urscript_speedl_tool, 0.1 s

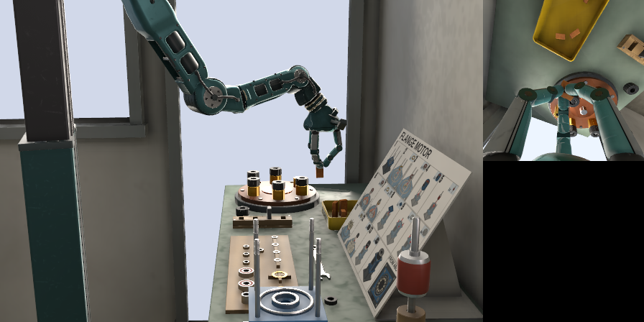R 217 371 1564, 3 100 1, -100 3 4, 5, tips 0 -8 150, 10 6 151, -11 6 151. Camera 505, 0 23 97, 100 2 0

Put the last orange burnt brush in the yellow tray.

speedl(in_tool([0.166, -0.081, 0.013, 0.02, -0.03, 0.72]), a=5)
rq_move(255)
set_thumb([0.000, 0.000, 0.000])
set_index([0.000, 0.000, 0.000])
set_middle([0.000, 0.000, 0.000])
